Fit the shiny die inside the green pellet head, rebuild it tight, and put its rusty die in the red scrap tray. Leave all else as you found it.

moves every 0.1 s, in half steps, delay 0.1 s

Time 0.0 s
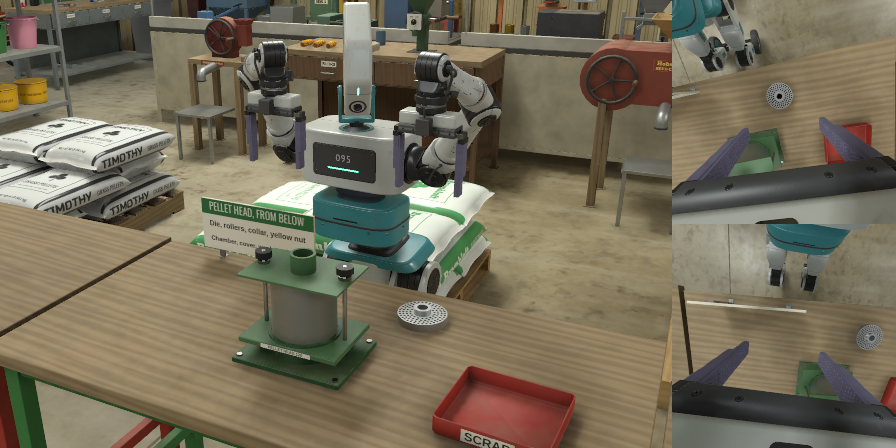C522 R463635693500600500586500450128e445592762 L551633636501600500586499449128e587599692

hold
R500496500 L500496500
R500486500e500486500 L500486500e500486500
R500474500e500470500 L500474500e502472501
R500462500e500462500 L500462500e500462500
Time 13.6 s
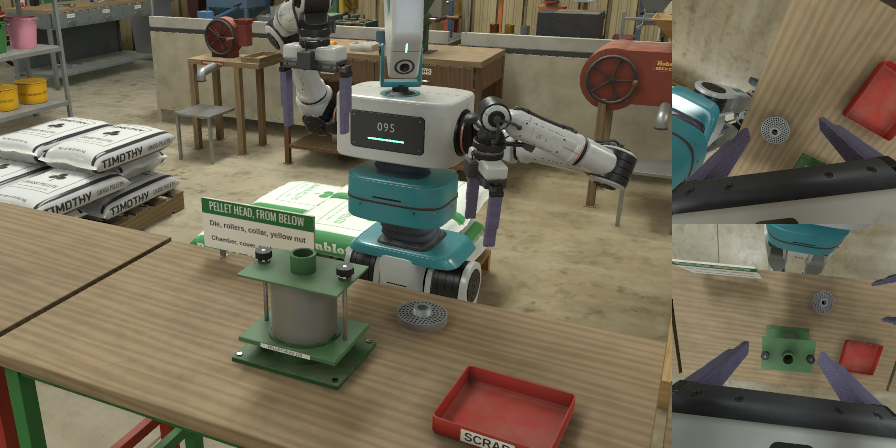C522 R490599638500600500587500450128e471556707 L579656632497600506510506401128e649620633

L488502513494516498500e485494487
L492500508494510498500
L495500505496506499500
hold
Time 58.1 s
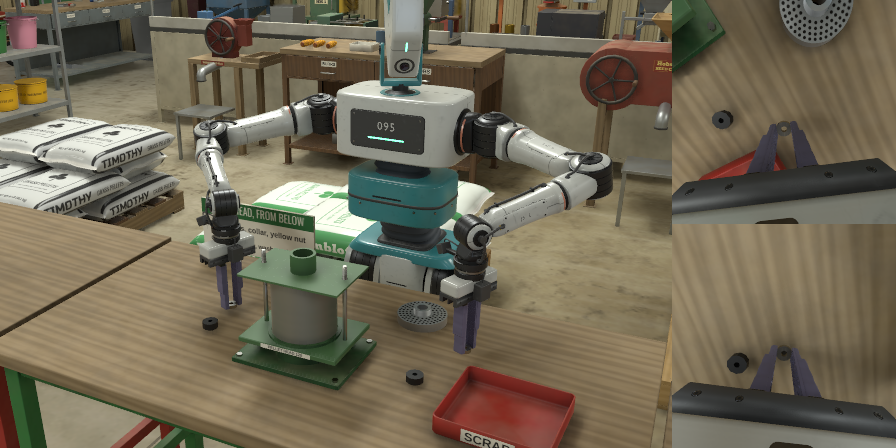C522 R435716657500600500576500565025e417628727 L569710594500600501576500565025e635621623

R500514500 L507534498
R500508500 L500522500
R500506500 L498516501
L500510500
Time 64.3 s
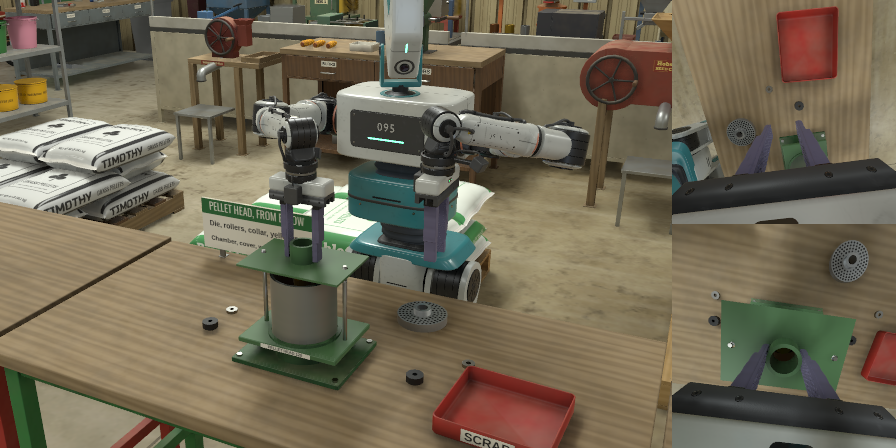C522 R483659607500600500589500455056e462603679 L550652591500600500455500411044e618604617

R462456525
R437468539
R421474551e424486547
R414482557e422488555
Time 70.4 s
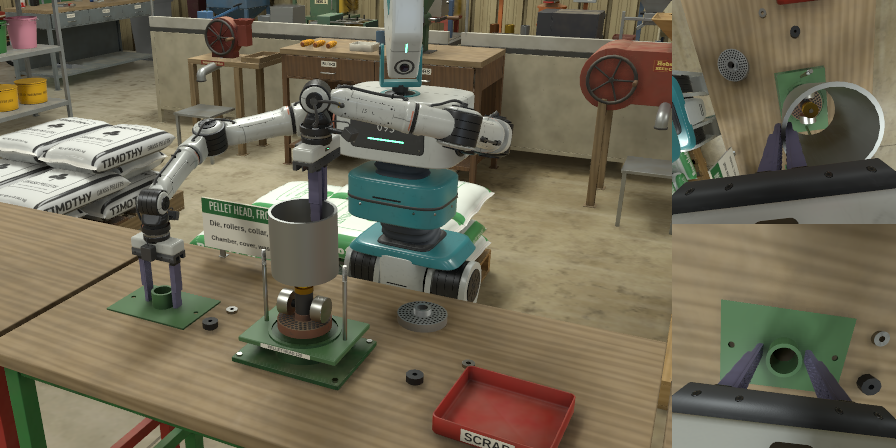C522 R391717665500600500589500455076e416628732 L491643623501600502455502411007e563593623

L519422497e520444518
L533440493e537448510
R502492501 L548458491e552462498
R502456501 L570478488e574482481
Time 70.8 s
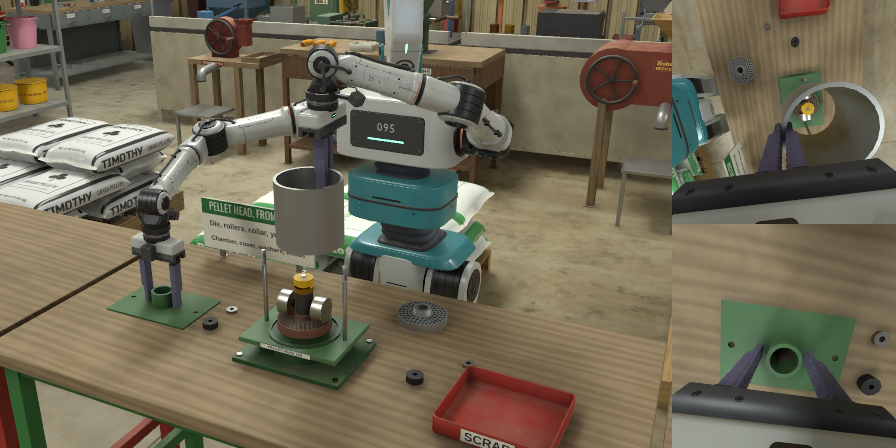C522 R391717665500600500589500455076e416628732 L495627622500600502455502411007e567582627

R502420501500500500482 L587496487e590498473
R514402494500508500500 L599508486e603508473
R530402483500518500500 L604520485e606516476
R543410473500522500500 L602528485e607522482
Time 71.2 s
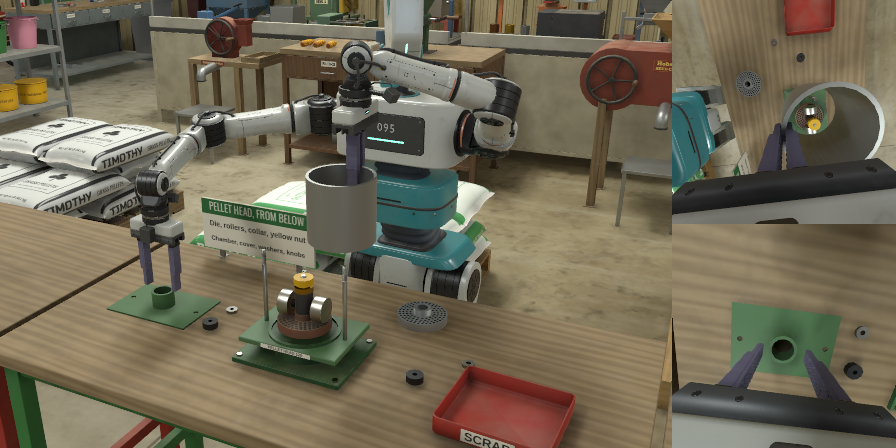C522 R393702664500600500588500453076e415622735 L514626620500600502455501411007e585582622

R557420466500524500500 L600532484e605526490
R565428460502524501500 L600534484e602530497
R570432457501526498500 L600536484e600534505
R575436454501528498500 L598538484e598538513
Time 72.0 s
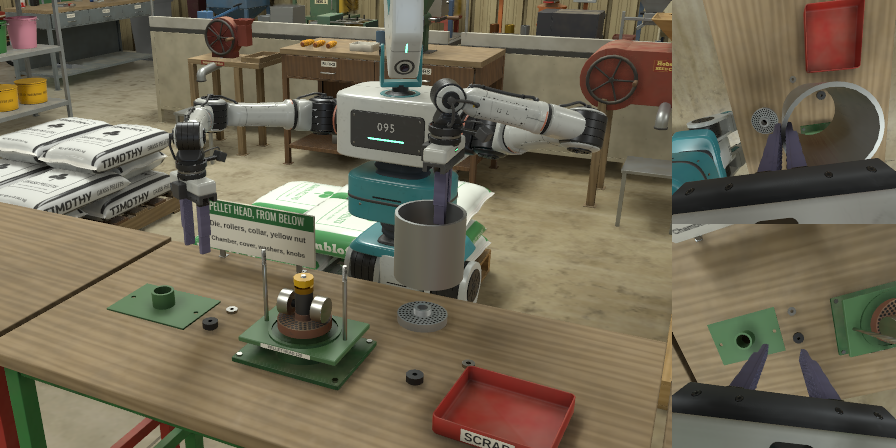C522 R421671646499600500563500422058e419609721 L558645614500600502455502411007e630598623

R580456450498532499500 L595544487
R583460448498532499500 L595546487
R583462446500530500500 L593548487
R585466447500530500500 L591550486
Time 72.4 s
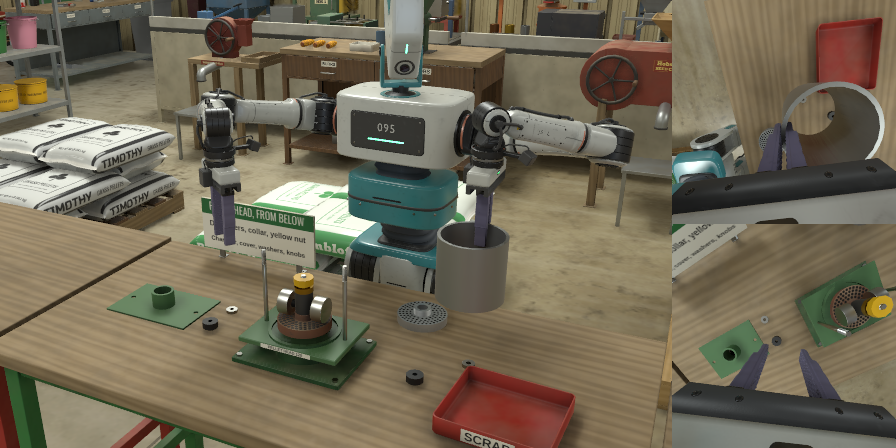C522 R439661635500600500542500409058e427604708 L580657611500600502455502411007e648609633

R587472448498530499500 L591552486
R588478446498528499500e562480441 L587556487
R588484444498526499500e571480439 L580560489
R588496444498526499500 L565564491
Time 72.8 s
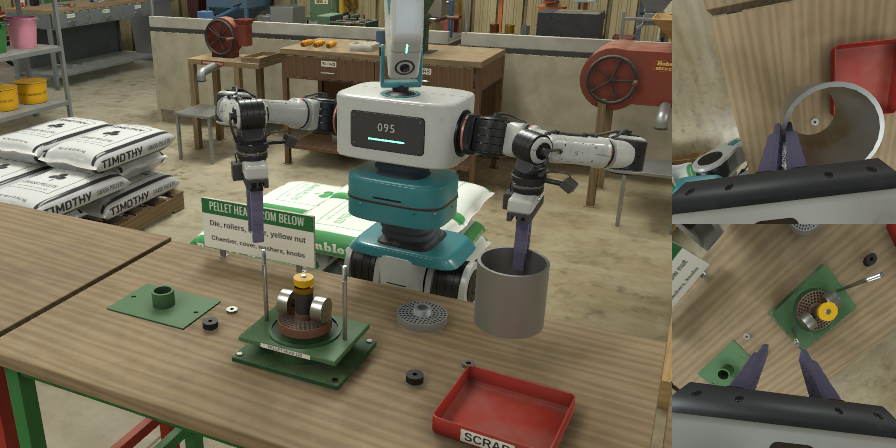C522 R459654623500600500521500402058e440599694 L600670608500600502455502411007e661617648

R585512447500526500500 L546566492
R574534452500524500500 L524564494
R559552460498520499500 L509560498494500500500
R536556477498514499500 L502544501
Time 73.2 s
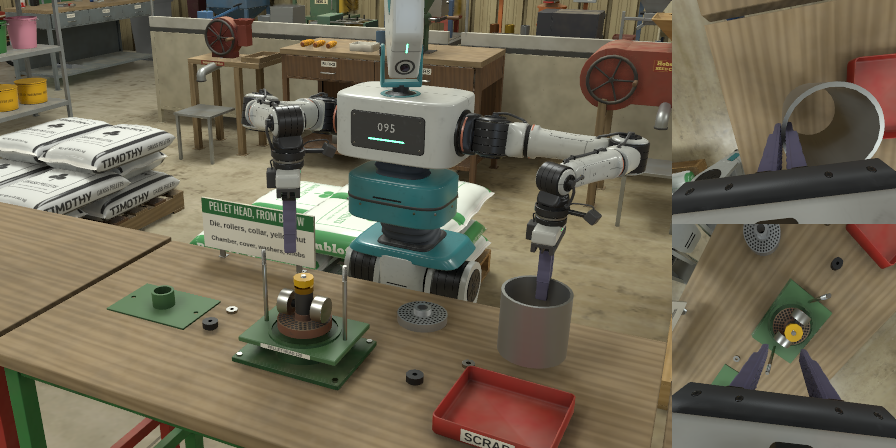C522 R478657611500600501501501400058e457600682 L611686607500600502455502411007e666619656

R515548492498510499500 L498528499
R502528499498506499500 L496514499e500508506
L498506501
R499500502 L498502499
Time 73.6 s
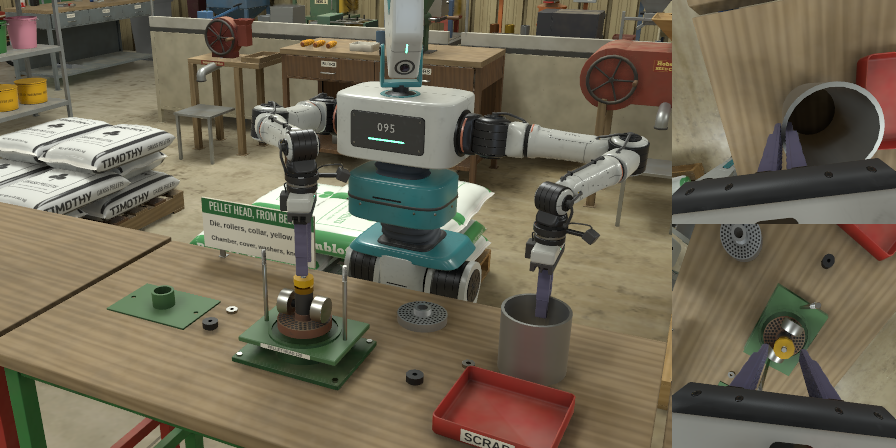C522 R483667607500600500493500400058e461606679 L611695607501600502455502411007e666620656

L500506500498500501527
hold
L500504500
hold
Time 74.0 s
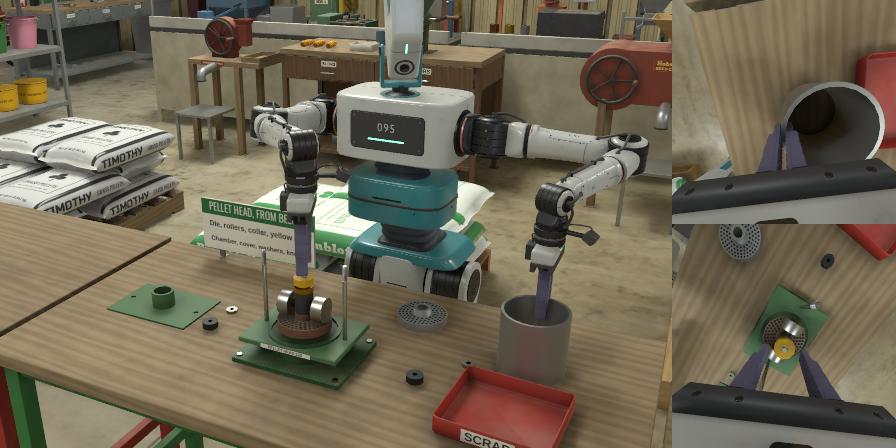C522 R483667608500600500493500400058e461606679 L611696607499600500455500411007e666620657

hold
hold
hold
hold
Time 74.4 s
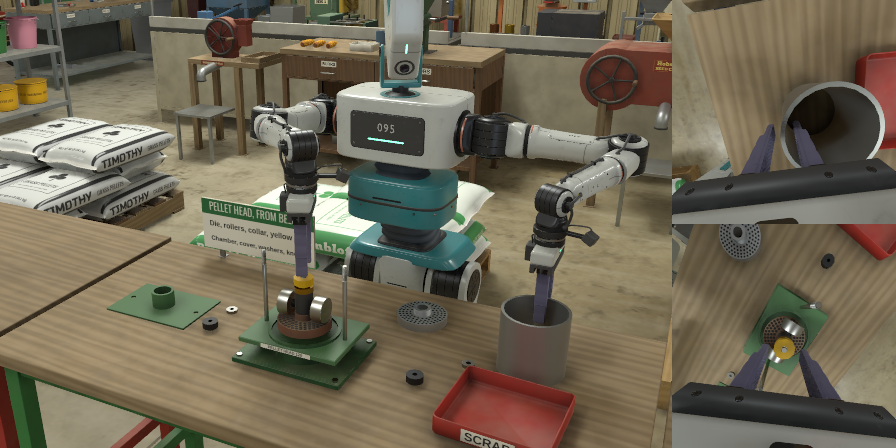C522 R483667608500600500493500400058e460606679 L611697607499600500455500411034e666620657

R500516500e498500499 L501480502
R498530499 L499458502
R498532501 L500438500
R500528500 L500426500
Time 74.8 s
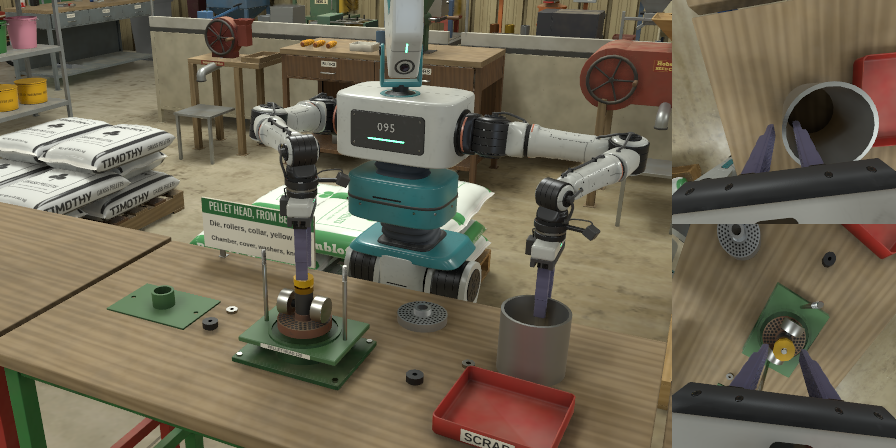C522 R483670608500600500493500400058e460607679 L611692607499600500455499411034e666620658

R502520501 L500424500
R500514500 L500434500
L500462500
R500502500 L500488500
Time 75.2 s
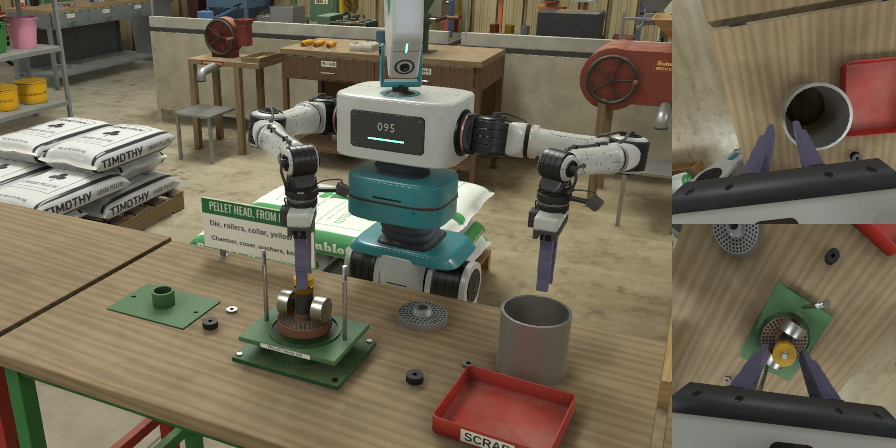C522 R483675608500600500493500400058e459609679 L611676607500600499455499411034e666619657

hold
R500500500500500500460
R500500500500500500460
R500500500500500500460
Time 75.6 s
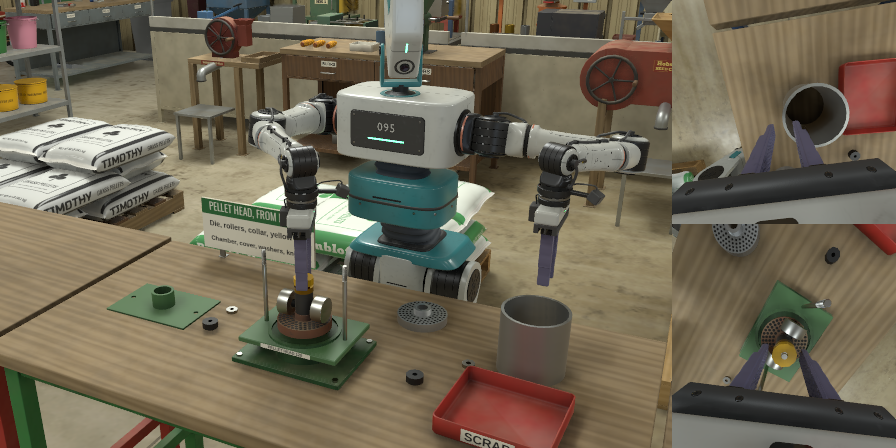C522 R482675608500600500493500400058e459609679 L611675607500600500455500411034e666619657

R500500500500500500460
R501500502500500500490
R502500501500500500490
R502500501500492500490
R502500501500454500500
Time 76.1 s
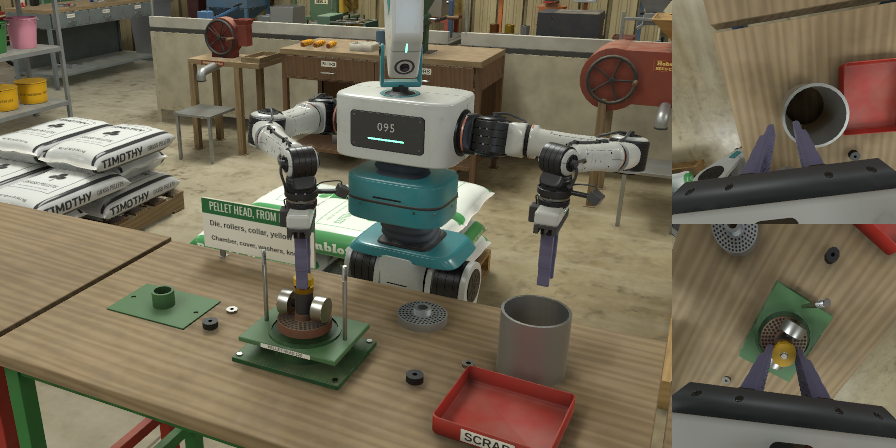C522 R482675608500600500493500400040e459609679 L611675607500600500455500411034e666619657

R501498502500412500500
R501498502500394500500e498500499
R501498502500392500500 Le496506499
R501498502500392500500
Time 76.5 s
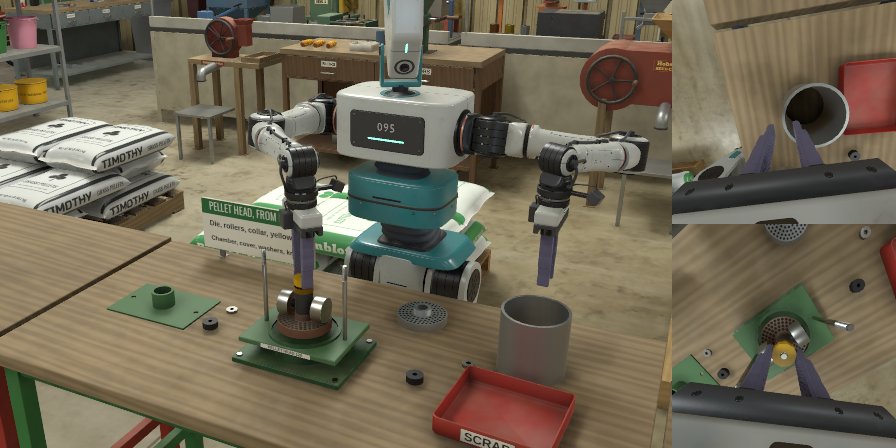C522 R482675608500600500545500411040e459610679 L611675607500600500455500411034e666619657

R501498502502392501500
R501498502502392501500e504496499
R501498502500392500500
R501498502500392500500
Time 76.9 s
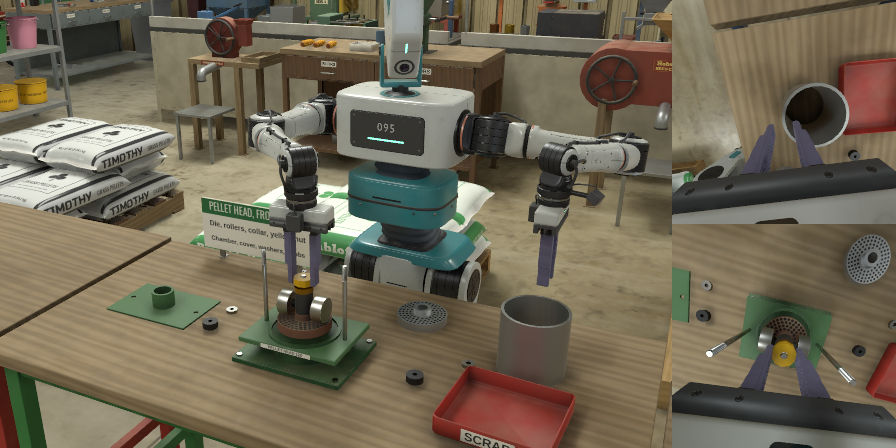C522 R482675607500600500596500472040e459610679 L611675607500600500455500411034e666620657

R499498502502392501500
R499498502499392502500e501498498
R499496502499392502500
R499496502499392502500
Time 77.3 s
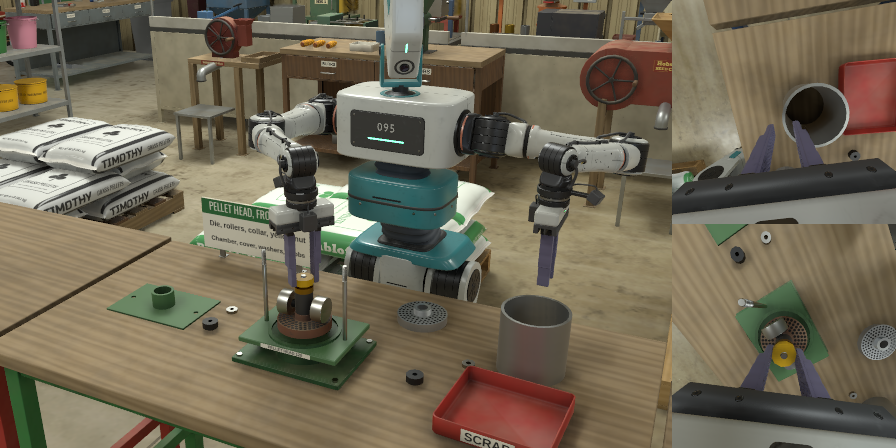C522 R483675607500600500586500552040e459611679 L611675607500600500455500411034e666620657

R499496502499392502500
R499496502499392502500e500496500
R499496502499392502500
R499496502499392502500
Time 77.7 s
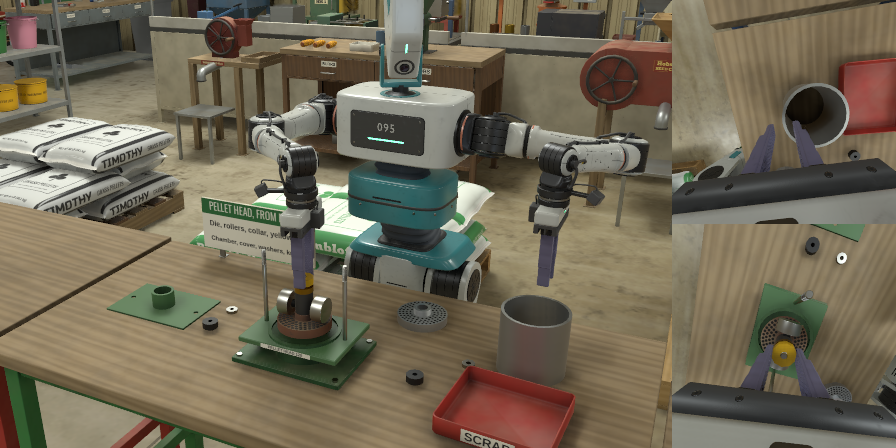C522 R483675608501600500530500595040e459611679 L611675607500600500455500411034e666620657

R499496502499394502500e501498498
R499496502499394502500
R499496502499392502500
R499496502500392500500e500496500
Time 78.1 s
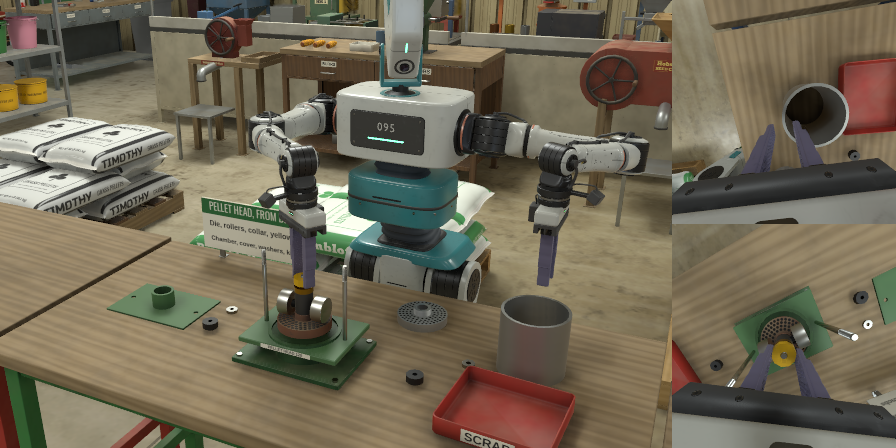C522 R483675608500600500442500582040e459612679 L611675607500600500455500411034e666620657

R500496500500392500500
R500494500500392500500
R500494500500400500500
R500494500500438500500
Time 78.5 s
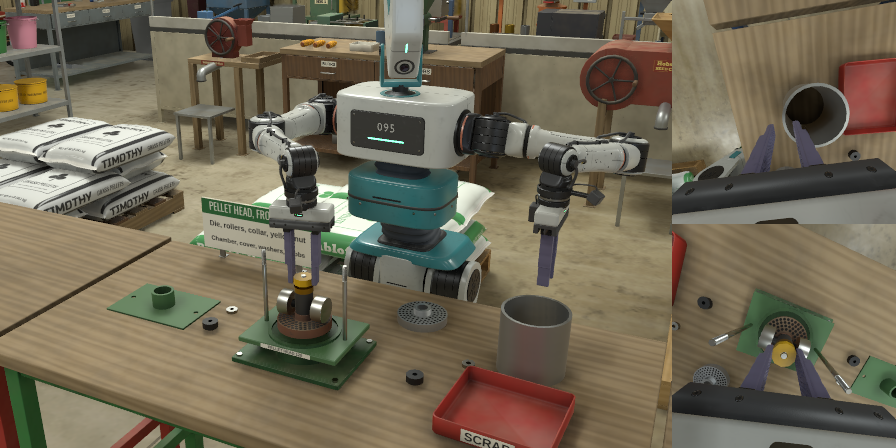C522 R482675608500600500401500513040e459612679 L611675607500600500455500411034e666620657

R500494500500478500500
hold
hold
R500494500500502500518
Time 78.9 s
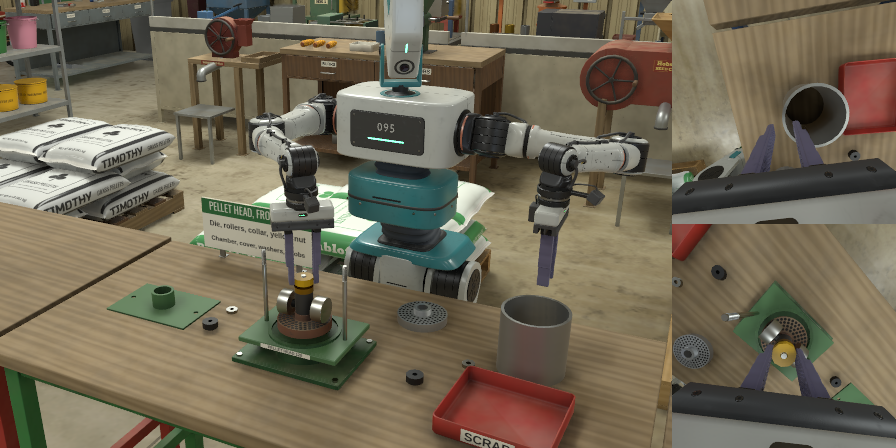C522 R482675608500600500401500485040e459613679 L611675607500600500455500411034e666620657

hold
hold
R501498502
R501504502500506500500
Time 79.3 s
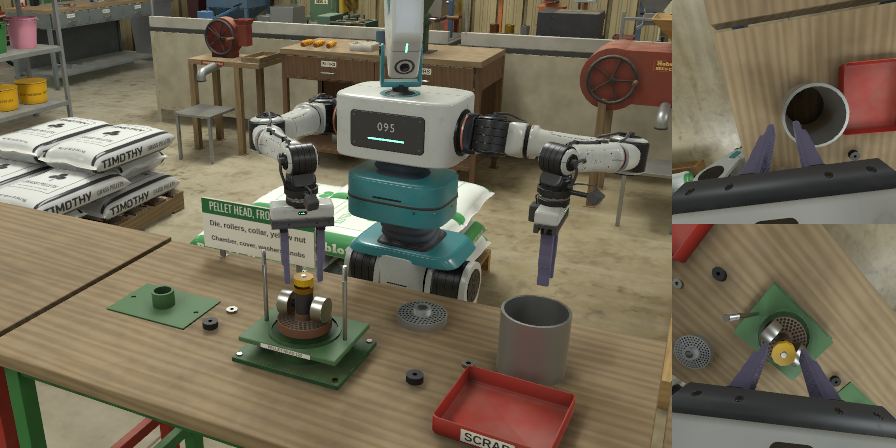C522 R482674608500600500401500486058e459612679 L611675607500600500455500411034e666620657

R500504500500546500500e500494500
R500502500500588500500
R500500500500608500500
R499500502500610500500
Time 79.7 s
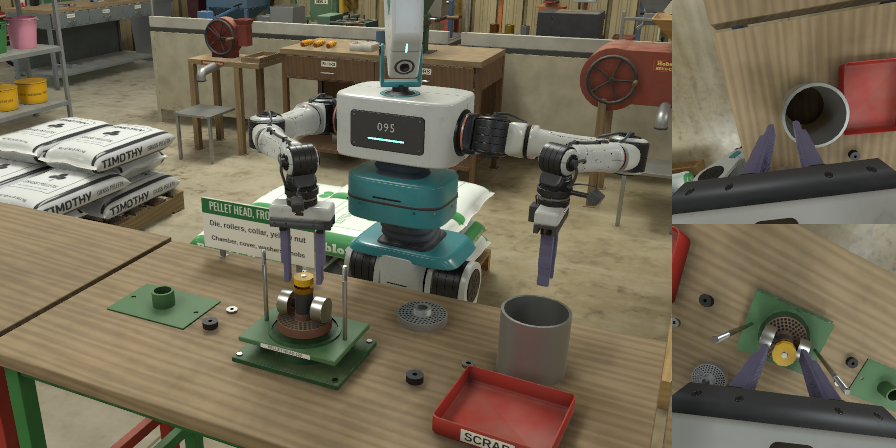C522 R483674608500600500405500530058e459611679 L611675607500600500455500411034e666620657

R499500502500610500500e501494498
R500502500500612500500
R500500500500612500500
R500500500500610500500
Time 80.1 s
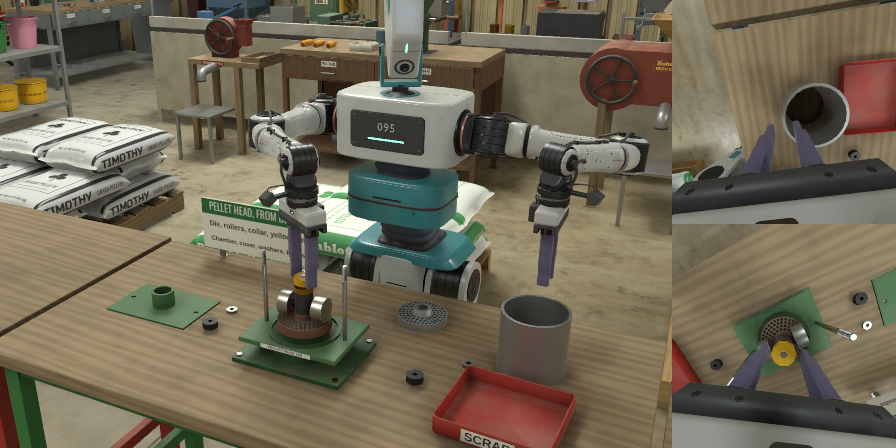C522 R483675608500600500460500592058e459611679 L611675607500600500455500411034e666620657

R500500500500610500500e499496502
R500500500500610500500
R500500500500610500500
R500502500500610500500e502496499
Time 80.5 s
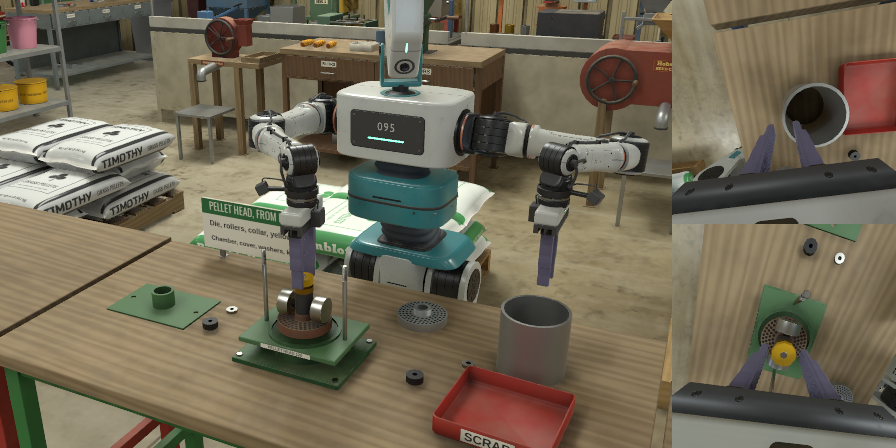C522 R482675608500600500542500591058e459611679 L611675607500600500455500411034e666620657

R500500500500610500500
R500498500500612500500
R500500500500612500500e502494501
R500502500500610500500
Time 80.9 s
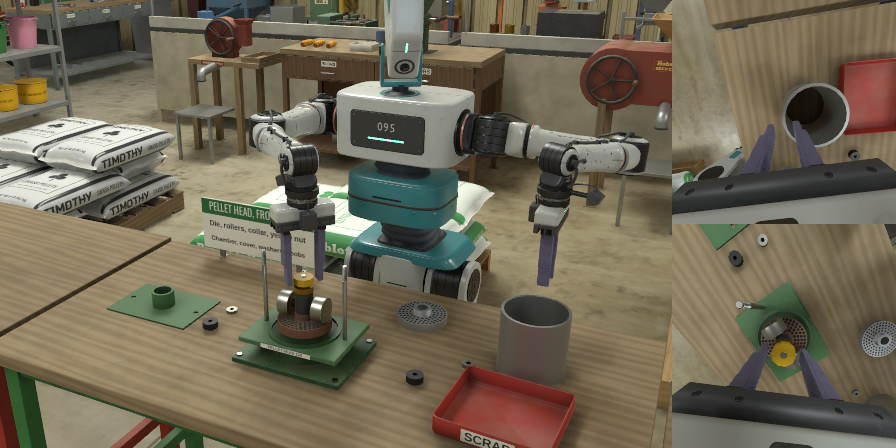C522 R483675608500600500596500529058e459611679 L611675607500600500455500411034e666620657

R500500500498610499500
R500500500498610499500
R500500500501610498500e499498502
R500502500501610498500
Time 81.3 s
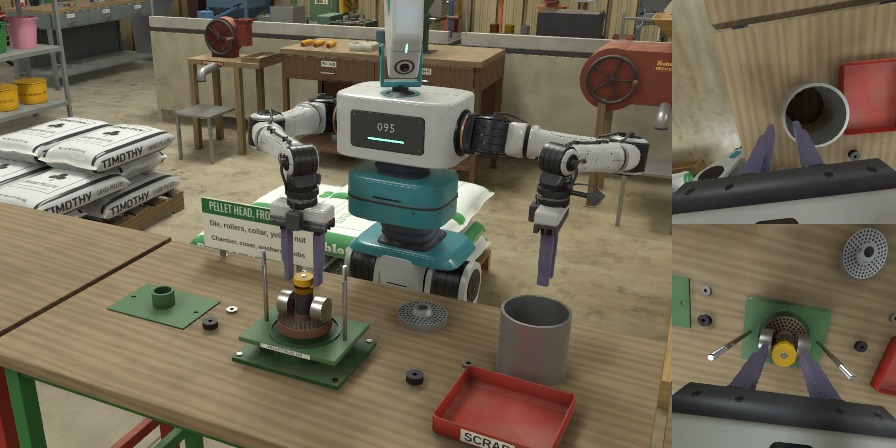C522 R482675608500600500585500448058e459610679 L611675607500600500455500411034e666620657

R500500500500612500500
R500500500500612500500e502494499
R500500500500610500500
R500500500500610500500
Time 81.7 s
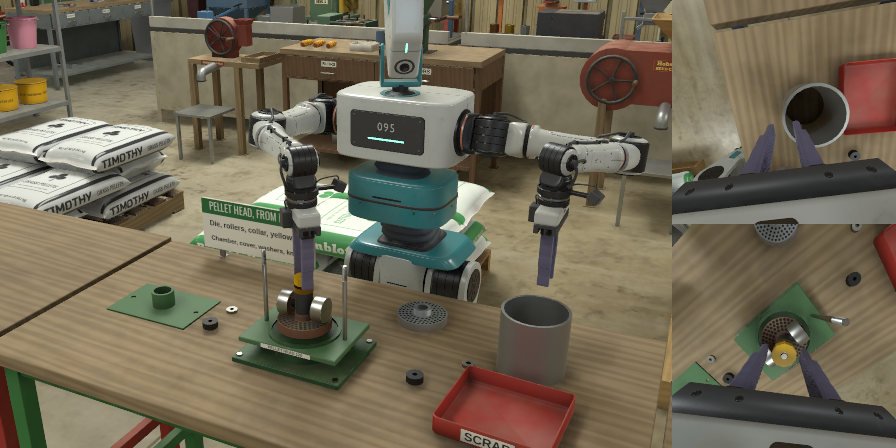C522 R482675608500600500517500401058e459610679 L611675607500600500455500411034e666620657

R500500500500610500500
R500500500500602500500e499494504
R500500500498564499500
R500500500
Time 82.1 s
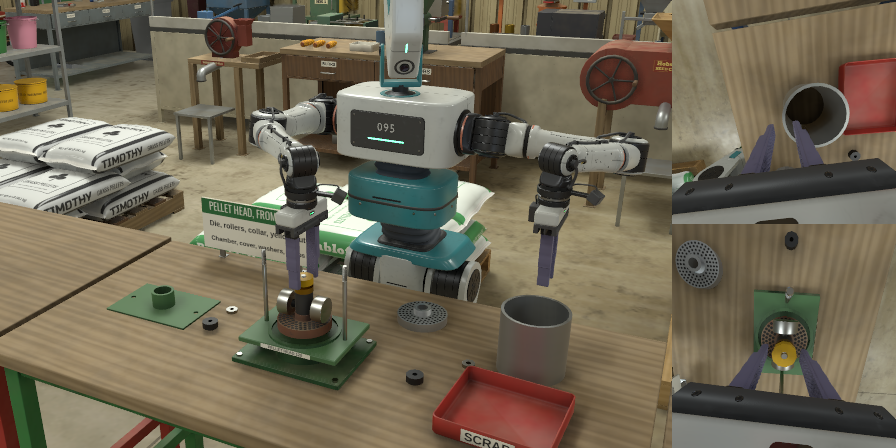C522 R483675608500600500444500417058e460609679 L611675607500600500455500411034e666620657

R500500500500504500500
hold
hold
R500500500500498500460
R500500500500498500460
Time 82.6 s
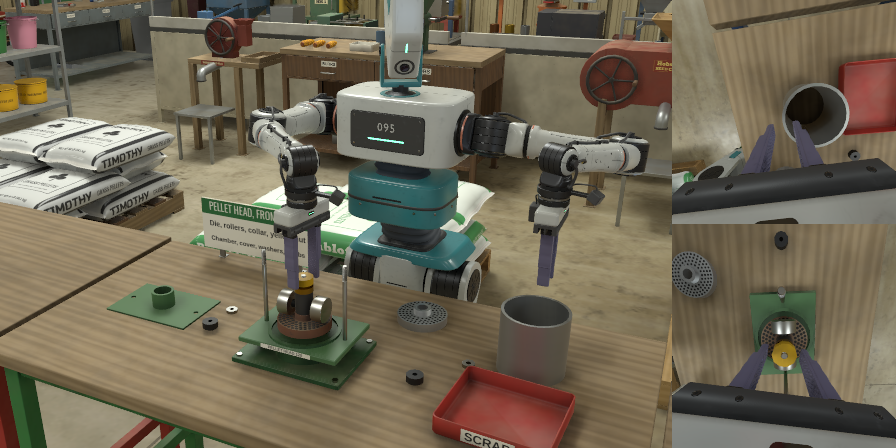C522 R483675608500600500440500420058e459609679 L611675607500600500455500411034e666620657

R500500500500500500460
hold
hold
R500500500500500500460
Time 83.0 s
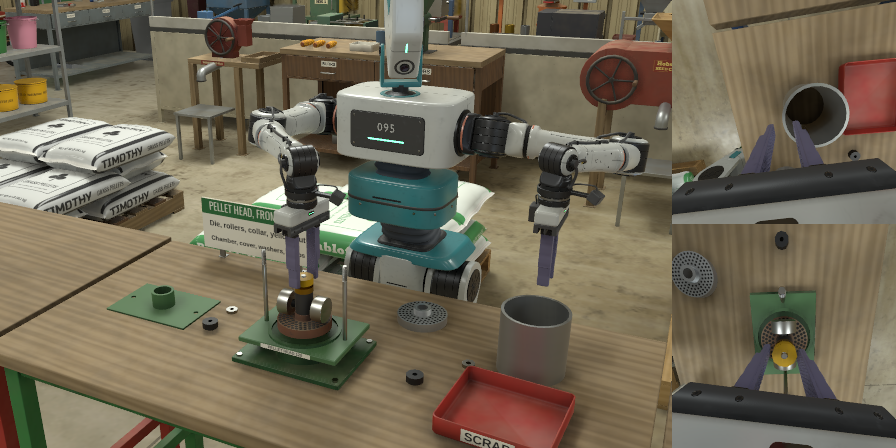C522 R483675608500600500440500420050e459609679 L611675607500600500455500411034e666620657

R502500501500492500500
R502500501500452500500
R502500501500410500500
R499500502500392500500e498498499
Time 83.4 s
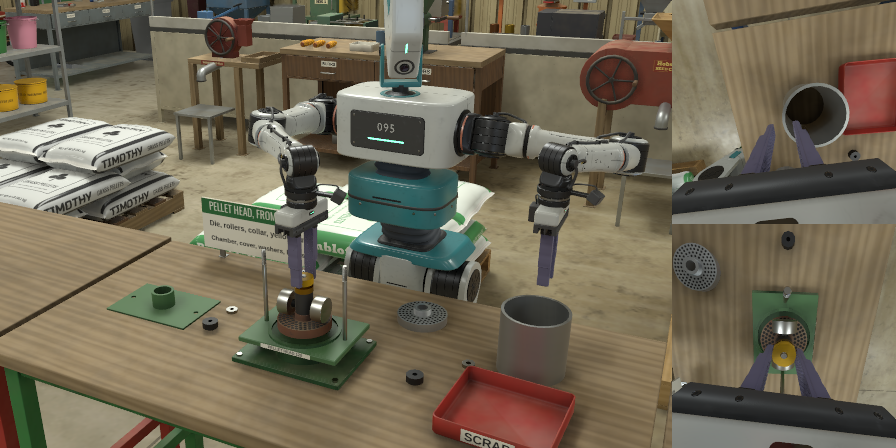C522 R482675608500600500453500412040e459609679 L611675607500600500455500411034e666620657

R499498502500390500500
R501498502502390501500
R501498502502390501500
R501498502500388500500e501500496
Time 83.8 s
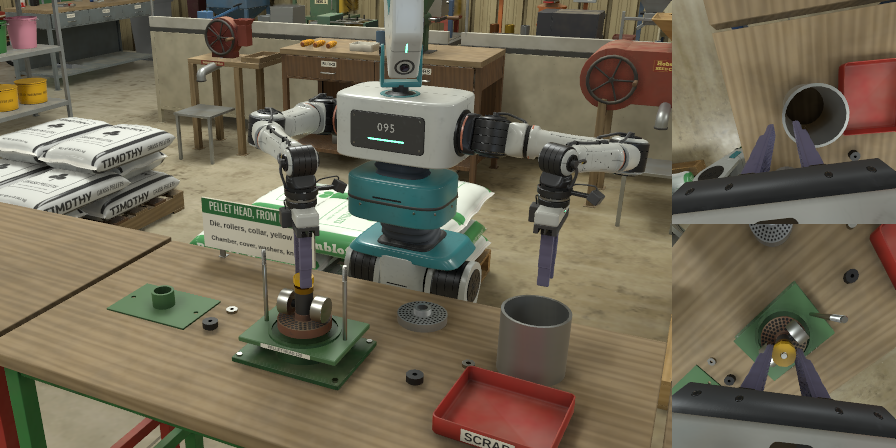C522 R482675608500600500534500406040e459610679 L611675607500600500455500411034e666620657

R501498502500388500500
R501498502502390501500
R501498502500390500500
R501498502499388502500e501496498
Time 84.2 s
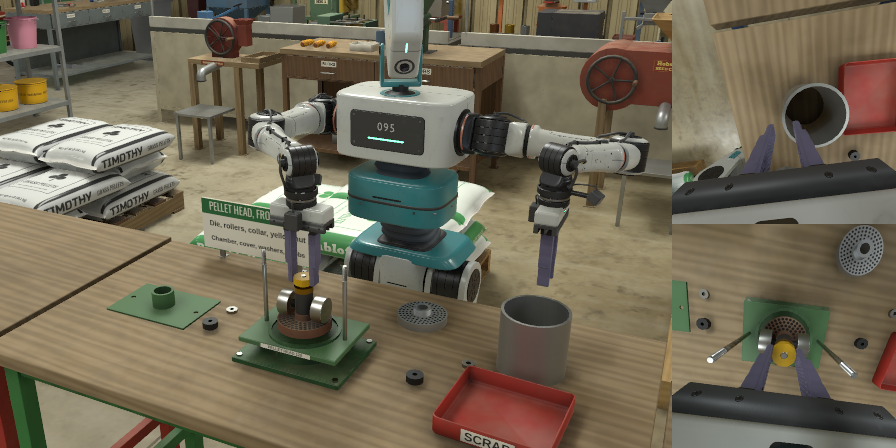C522 R482675607500600500593500463040e459611679 L611675607500600500455500411034e666620657

R499498502499388502500
R499498502499388502500
R499498502499390502500
R499498502499390502500e501498498
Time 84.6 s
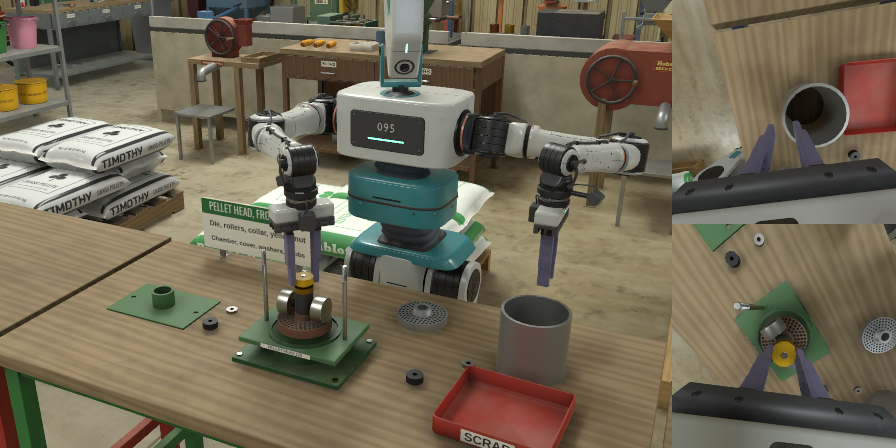C522 R482675608501600500589500546040e459611679 L611675607500600500455500411034e666620657

R499498502499388502500
R499496502499388502500
R499496502499390502500e500498500
R499496502499390502500
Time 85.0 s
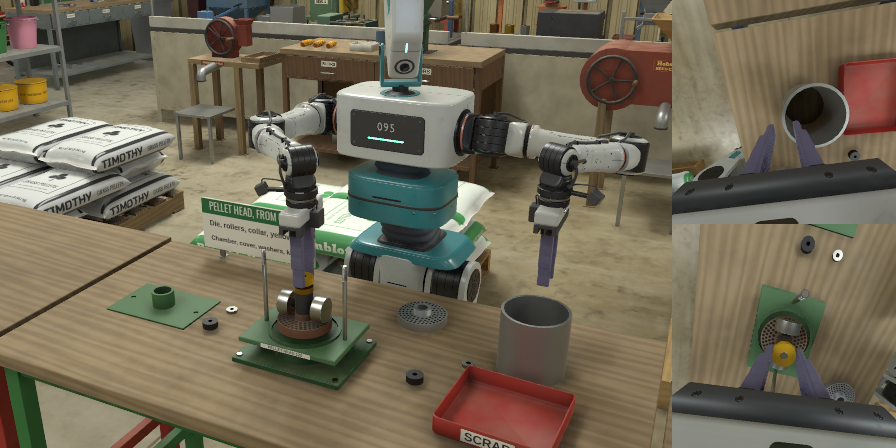C522 R483675608501600500525500597040e459612679 L611675607500600500455500411034e666620657

R499496502499388502500
R499496502499388502500e500496500
R499496502499390502500
R499496502499390502500
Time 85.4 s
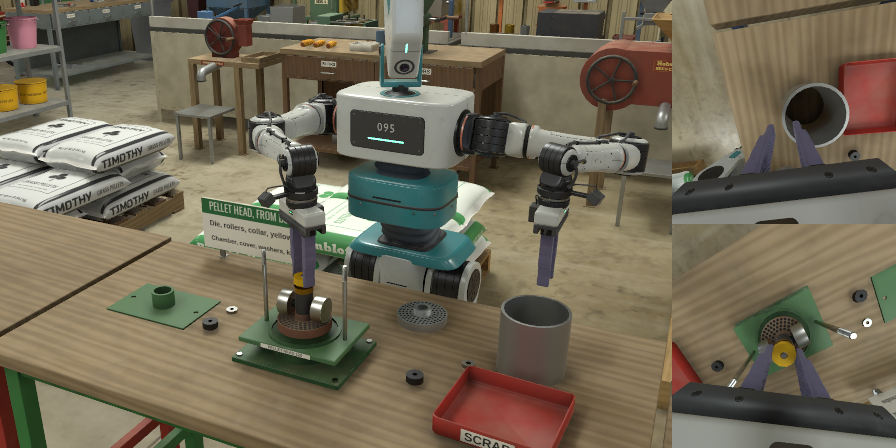C522 R483675608500600500444500583040e459611679 L611675607500600500455500411034e666620657

R500496500500388500500e499496504
R500496500500388500500
R500496500500398500500
R500496500500436500500
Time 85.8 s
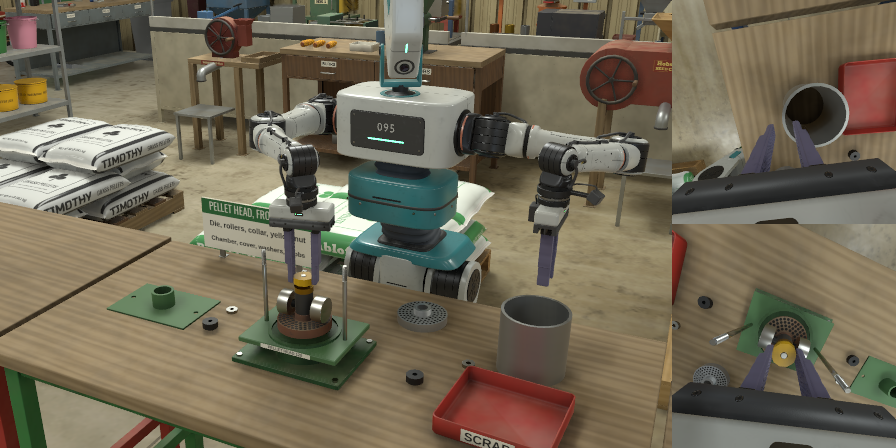C522 R482675608500600500401500512040e460611679 L611675607500600500455500411034e666620657

hold
hold
hold
R500496500498500499518
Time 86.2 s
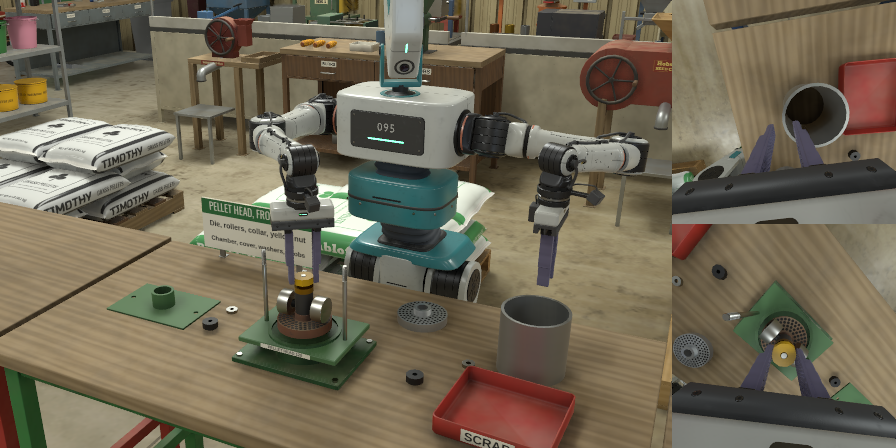C522 R482675608500600500401500484040e460612679 L611675607500600500455500411034e666620657

hold
R500496500500500500500
hold
hold
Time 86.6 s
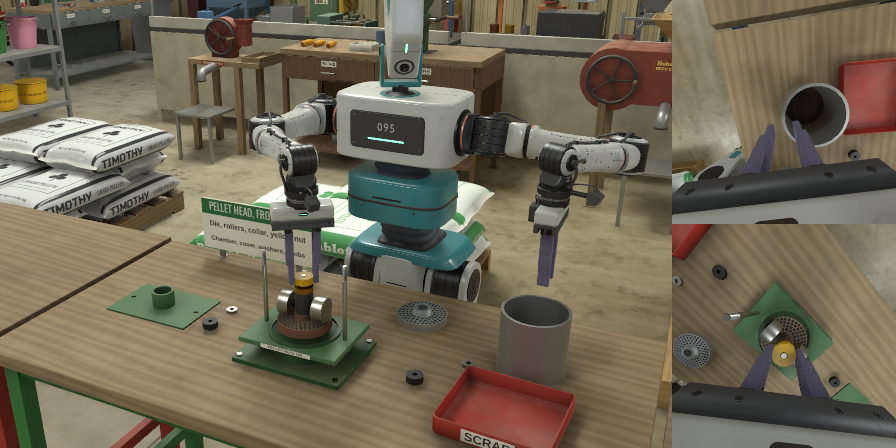C522 R482674608500600500401500484048e459612679 L611675607500600500455500411034e666620657

hold
R499502502500526500500
R499502502500570500500e498498501
R500500500500600500500
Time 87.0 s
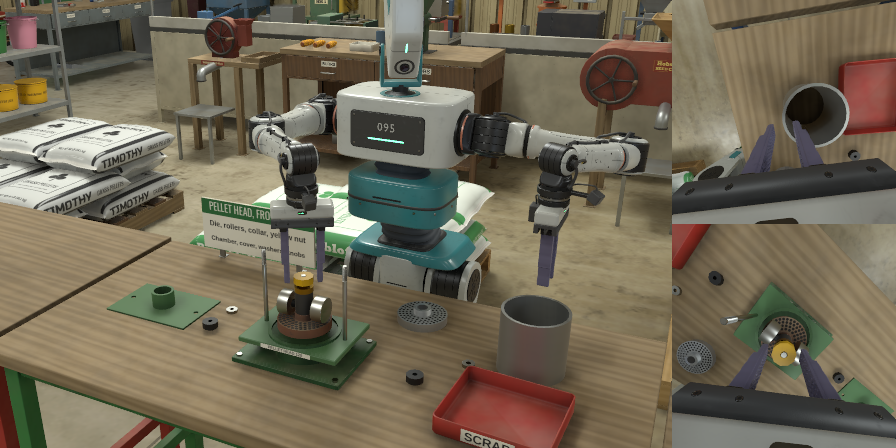C522 R482674608500600500400500500058e459612679 L611675607500600500455500411034e666620657

R500500500500610500500
R502502501500610500500e499496502
R500502500500610500500
R500500500500612500500
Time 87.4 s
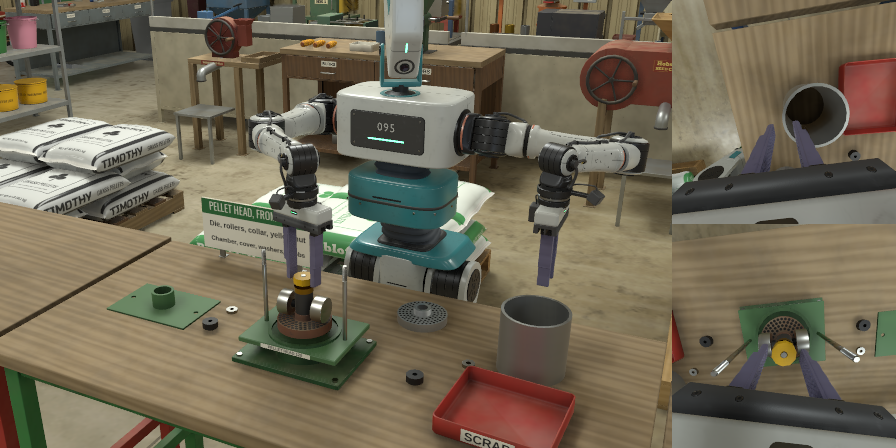C522 R482674608500600500432500573058e459611679 L611675607500600500455500411034e666620657

R500500500500612500500e499498502
R500500500500610500500
R500498500500610500500
R500500500500610500500e502496499
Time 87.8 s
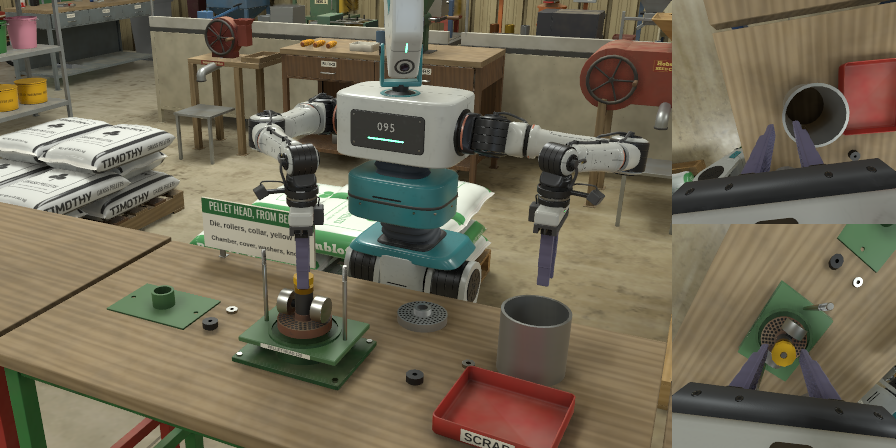C522 R483674608500600500510500599058e459611679 L611675607500600500455500411034e666620657

R500500500500610500500
R500500500500610500500
R500500500500612500500e499498502
R500502500500612500500
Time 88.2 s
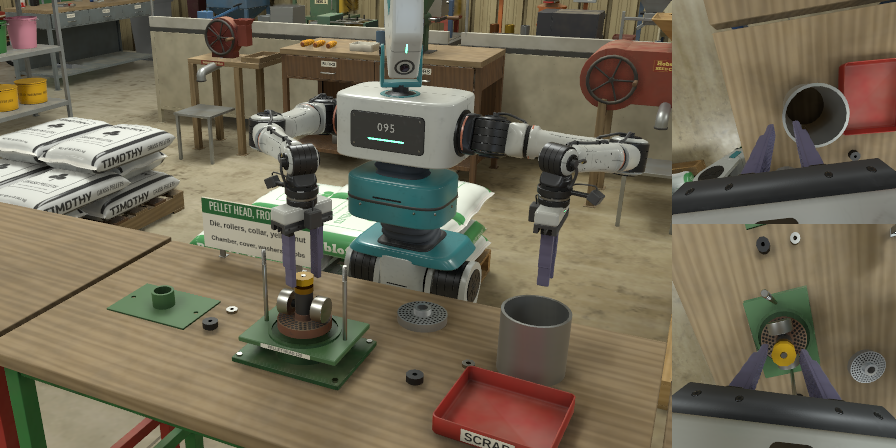C522 R482674608500600500581500559058e459611679 L611675607500600500455500411034e666620657

R500500500500610500500
R500500500500610500500e499496504
R500500500500610500500
R500500500500610500500
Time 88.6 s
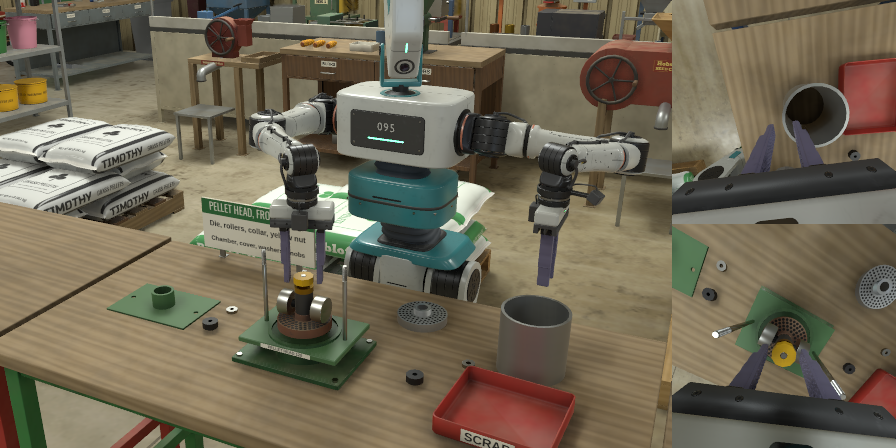C522 R482674608499600500598501478058e459610679 L611675607500600500455500411034e666620657

R502502501498610499500e498498499
R500500500498612499500
R500500500501612498500e499494504
R500502500501610498500
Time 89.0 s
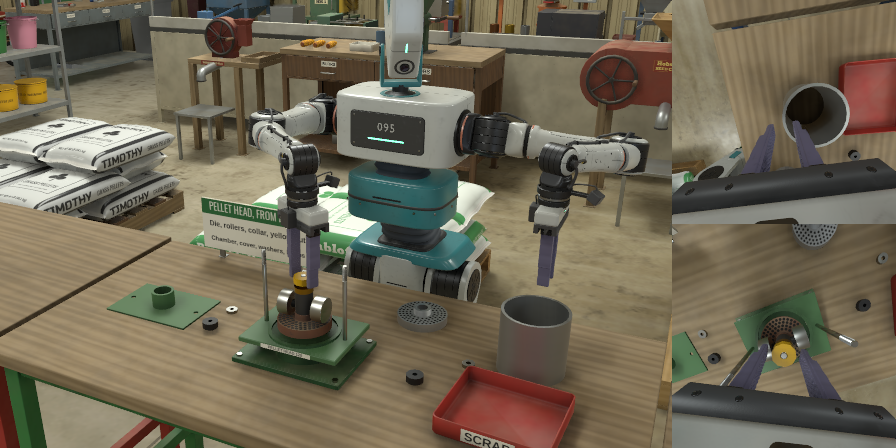C522 R483674608500600500548500412058e459610679 L611675607500600500455500411034e666620657

R500500500500610500500
R499500502500610500500
R500500500500610500500e499492504
R500500500500586500500
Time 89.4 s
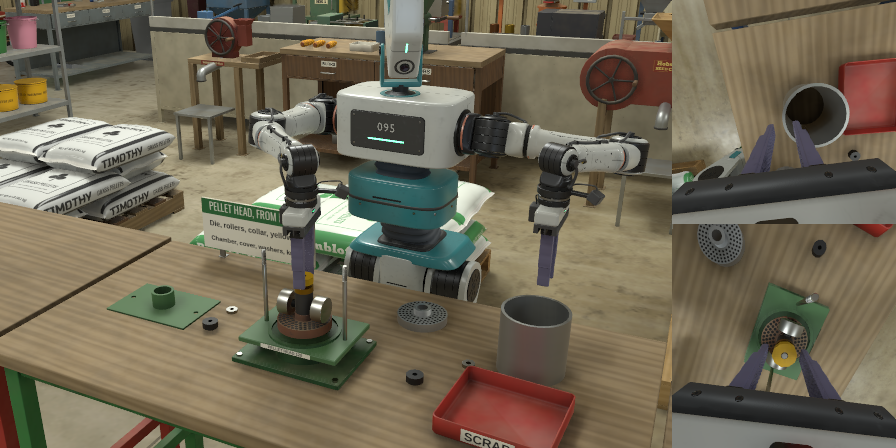C522 R483675608500600500467500406058e459610679 L611675607500600500455500411034e666620657

R500498500500540500500
R500500500500510500500
hold
hold
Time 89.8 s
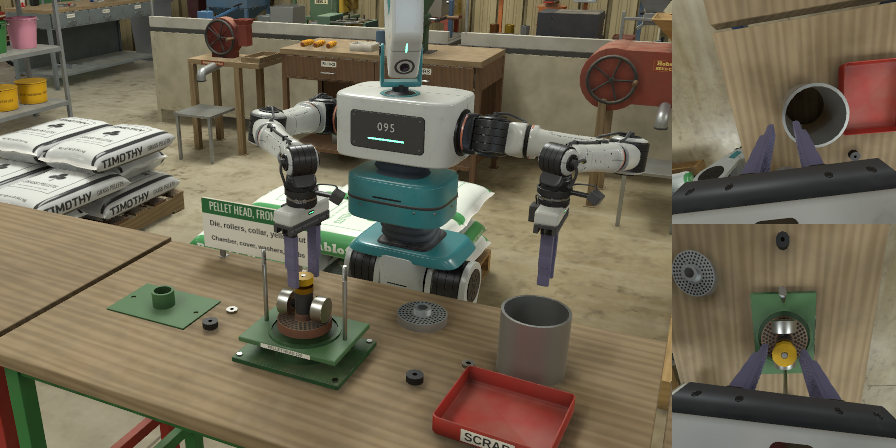C522 R482675608500600500441500419058e459608679 L611675607500600500455500411034e666620657

R500500500500498500460
R500500500500498500460
R500500500500500500460
hold
R500500500500500500460
